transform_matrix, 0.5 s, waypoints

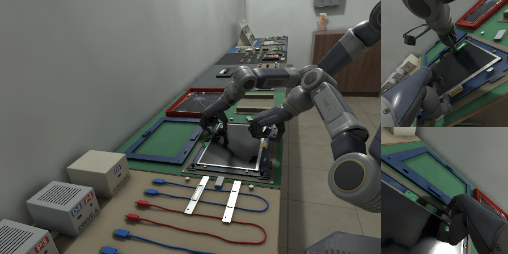R 613 -75 4, 1 1 -100, 100 -1 1, 15, tips 17 25 106, 17 68 108, 6 43 74, -10 40 66, -21 39 60. L 421 21 34, 12 2 -99, -99 2 -12, 11, tips 17 -29 106, 17 -66 108, 7 -44 74, -10 -40 66, -22 -39 60. Base. Camera 374 761 444, 34 -84 -42, -94 -33 -10
right matrix: 0.008 1.000 0.008 0.613 1.000 -0.008 0.010 -0.075 0.010 0.008 -1.000 0.004; gripper: 0.015; thumb: 0.017 0.025 0.106; index: 0.017 0.068 0.108; middle: 0.006 0.043 0.074; ring: -0.010 0.040 0.066; little: -0.021 0.039 0.060
left matrix: -0.014 -0.993 0.118 0.421 -1.000 0.016 0.015 0.021 -0.017 -0.118 -0.993 0.034; gripper: 0.011; thumb: 0.017 -0.029 0.106; index: 0.017 -0.066 0.108; middle: 0.007 -0.044 0.074; ring: -0.010 -0.040 0.066; little: -0.022 -0.039 0.060
base: 0.000 0.000 0.000

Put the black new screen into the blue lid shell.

right matrix: 0.008 1.000 0.009 0.614 1.000 -0.008 0.010 -0.075 0.010 0.009 -1.000 0.004; gripper: 0.013; thumb: 0.017 0.027 0.106; index: 0.017 0.067 0.108; middle: 0.006 0.044 0.074
left matrix: -0.013 -0.994 0.109 0.435 -1.000 0.015 0.011 0.058 -0.012 -0.109 -0.994 0.070; index: 0.018 -0.066 0.107
